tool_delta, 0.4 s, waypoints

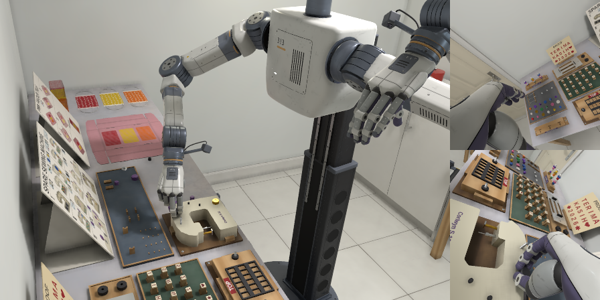R -114 791 1062, 2 100 0, 0 0 -100, 7, tips 20 37 123, 23 54 124, 6 63 126, -10 43 56, -22 42 51. L 292 324 707, 0 100 0, 85 0 53, 96, tips 15 12 123, 21 -106 124, 4 -106 125, -13 -107 122, -28 -104 102. Base. Camera 859, 2 48 88, 100 -4 0

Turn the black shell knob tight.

R492499501501498523493t495517493i500498499m499481491r500500500l500500500 L501499500500500500500 B500500500
